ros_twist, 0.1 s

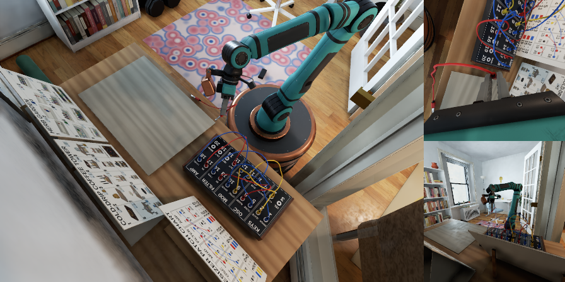R 493 -116 241, 49 21 -85, 73 44 53, 12. Base. Camera 1005 149 1113, -39 -23 -89, -60 79 6

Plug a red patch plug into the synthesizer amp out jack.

twist: {linear: {x: 0.049, y: 0.067, z: 0.004}, angular: {x: 0.74, y: 0.11, z: -1.45}}
gripper: {position: 0.000}
cmd_vel: {linear: {x: 0.000, y: 0.000}, angular: {z: 0.00}}
